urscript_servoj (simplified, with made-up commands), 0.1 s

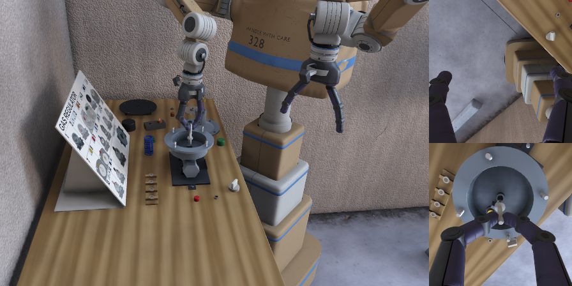R joints 106 1 -115 84 -67 18 6, 405 -85 162, 0 0 -100, -98 21 0, 2, tips 0 -10 145, 0 9 146. L joints 137 31 -127 99 -75 36 -120, 398 296 320, 0 0 -100, 0 -100 0, 126, tips 0 75 146, 0 -74 147. Torso joints 550. Base. Camera 1215 617 714, -70 -52 -49, -62 78 5
right: servoj([1.8551, 0.0113, -2.0069, 1.4652, -1.1692, 0.3089, 0.0970])
right: rq_move(250)
right: set_thumb([0.000, -0.010, 0.145])
right: set_index([0.000, 0.009, 0.146])
left: servoj([2.3877, 0.5462, -2.2142, 1.7331, -1.3026, 0.6284, -2.0918])
left: rq_move(0)
left: set_thumb([0.000, 0.075, 0.146])
left: set_index([0.000, -0.074, 0.147])
set_torso([0.550])
set_base([0.000, 0.000, 0.0000])

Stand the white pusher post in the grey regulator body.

right: servoj([1.8550, 0.0168, -2.0075, 1.4693, -1.1687, 0.3072, 0.0958])
right: rq_move(255)
right: set_thumb([0.000, 0.002, 0.140])
right: set_index([0.000, -0.009, 0.138])
